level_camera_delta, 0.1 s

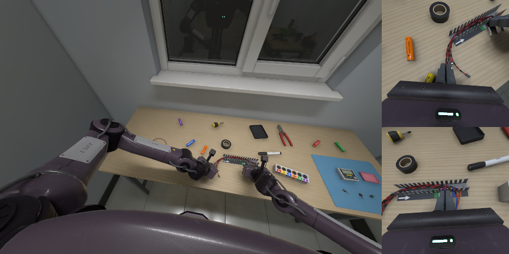R 325 689 292, 11 70 71, 99 0 -15, 3. L 116 688 286, 43 80 42, 70 0 -72, 2. Camera 711, 0 77 63, 100 0 0

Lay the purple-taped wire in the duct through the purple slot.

R500500500500500500501 L500499500500500500513
